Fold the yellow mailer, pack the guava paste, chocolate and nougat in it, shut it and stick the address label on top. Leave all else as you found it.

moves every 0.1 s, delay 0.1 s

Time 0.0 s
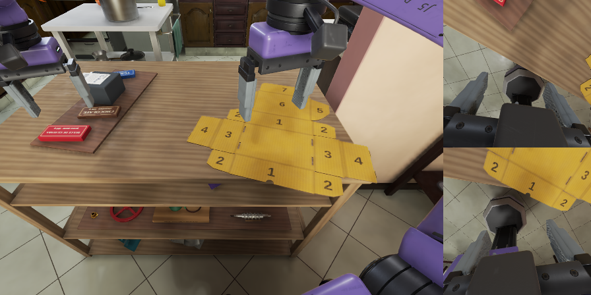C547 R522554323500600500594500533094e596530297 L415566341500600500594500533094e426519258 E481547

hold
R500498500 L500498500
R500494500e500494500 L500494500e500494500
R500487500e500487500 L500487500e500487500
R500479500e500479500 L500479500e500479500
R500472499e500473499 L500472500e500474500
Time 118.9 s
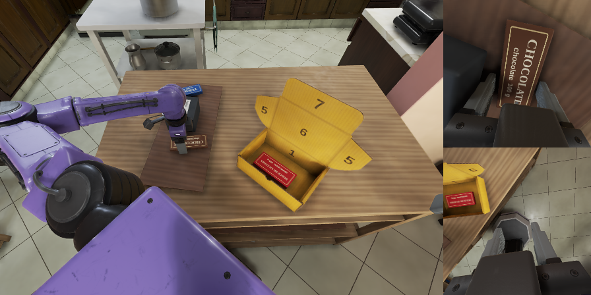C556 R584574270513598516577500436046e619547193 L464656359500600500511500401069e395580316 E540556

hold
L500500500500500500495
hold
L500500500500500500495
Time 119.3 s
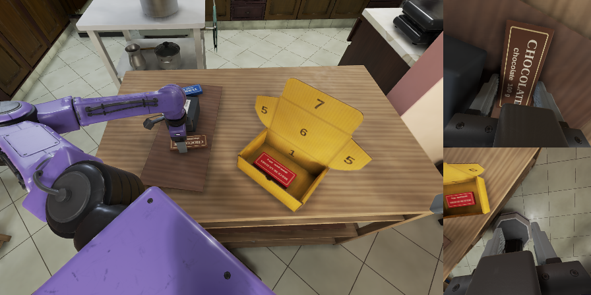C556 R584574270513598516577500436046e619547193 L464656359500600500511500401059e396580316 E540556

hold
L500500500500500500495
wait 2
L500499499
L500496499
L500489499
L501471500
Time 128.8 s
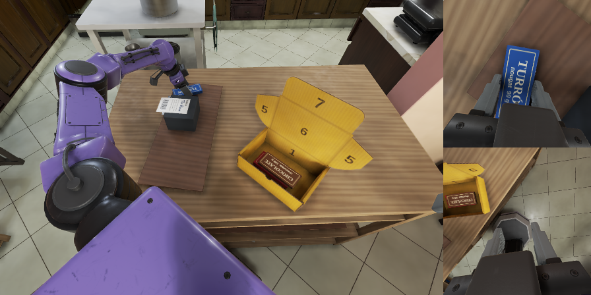C556 R584573270513598516577500436046e618547193 L463653429529593522532512406052e424575341 E540556

L501450499
L506438492e481488490
L511439483500501500500
L522455468499506500500
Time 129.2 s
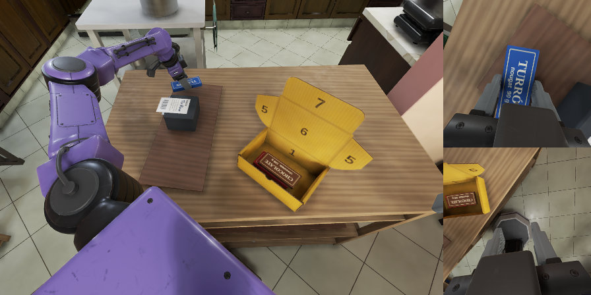C556 R584573270513598516577500436046e618547193 L463641429529593522532512406052e420572339 E540556

L531473455499511500500
L539489445498515500500
L542496441498517500500
L543499439497518501500
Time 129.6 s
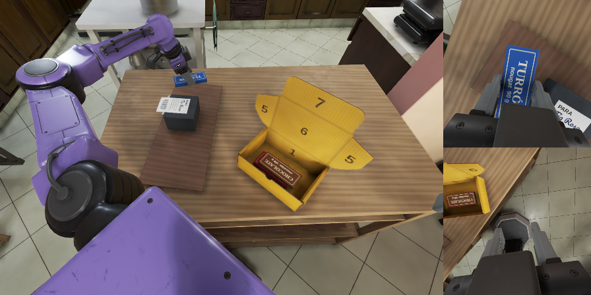C556 R584573270513598516577500436046e618547193 L471630417530593519524512404052e413570334 E540556

L544500438497519501500
L544501438497519501500
L544500438497519500500
L543500438497518500500
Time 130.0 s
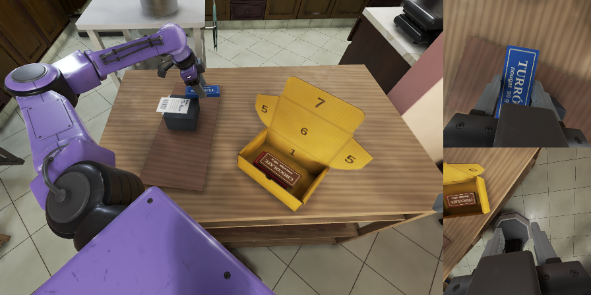C556 R584573270513598516577500436046e618547193 L485629398532594511505510401052e409571332 E540556

L543500438497518500500
L544500439497518500500
L545500440497519500500
L547500442497519500500e519495515
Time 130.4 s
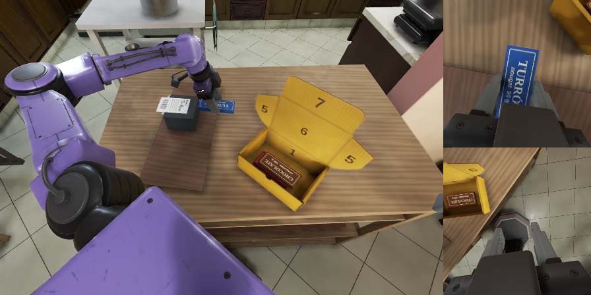C556 R584573270513598516577500436046e618547193 L498629379533594502486507401052e410571332 E540556

L550501444497519500500e526494518
L552501446497518500500e533495521
L553501447498518500500e540491522
L554501449498517500500e544492522
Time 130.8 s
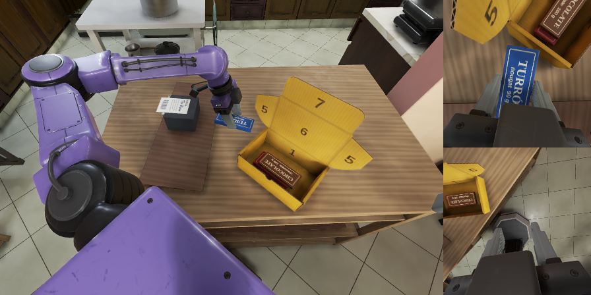C556 R584574270513598516577500436046e619547193 L514630362532594493466504406052e418569338 E540556

L554501449498518500500
L554500449498518500500
L553500449498518500500
L553500449498518500500e559495513
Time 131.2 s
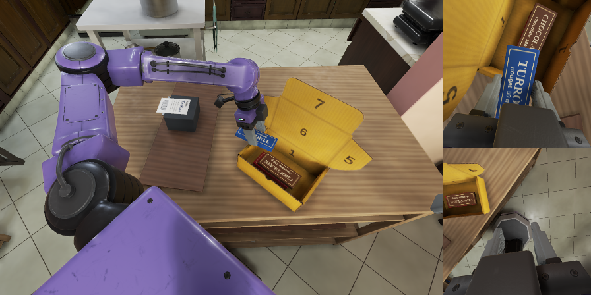C556 R584574270513598516577500436046e619547193 L531631346529594485448502415052e432567344 E540556

L551500452498516500500e559496509
L537500465498512500500e544499505
L521499480e526499502
Le508502501
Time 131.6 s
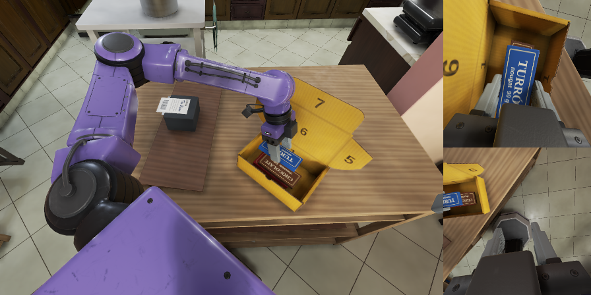C556 R584574270513598516577500436046e618547193 L547631331525594478434500425052e450564348 E540556

hold
L499500500
hold
hold
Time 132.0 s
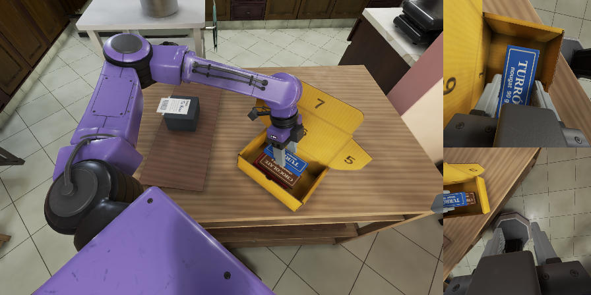C556 R585574270513598516577500436046e619547193 L549631329525594476432500427052e453565348 E540556

L501516500
L500531501
L500539501
L500536501
